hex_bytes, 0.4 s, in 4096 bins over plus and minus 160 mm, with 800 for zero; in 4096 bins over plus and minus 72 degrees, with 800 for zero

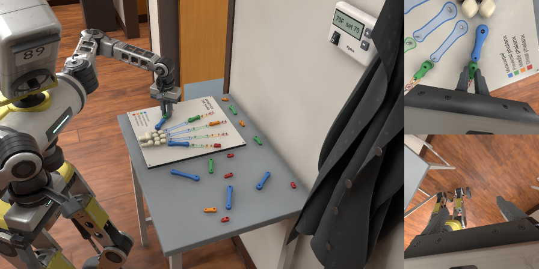R -281 615 442, 0 100 0, -24 0 -97, 110. L -126 880 1216, 0 100 0, -93 0 37, 14. Base. Camera 910, 1 63 78, 100 -1 0

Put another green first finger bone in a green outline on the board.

80080080080080080000080080082C800800800FFB800800800
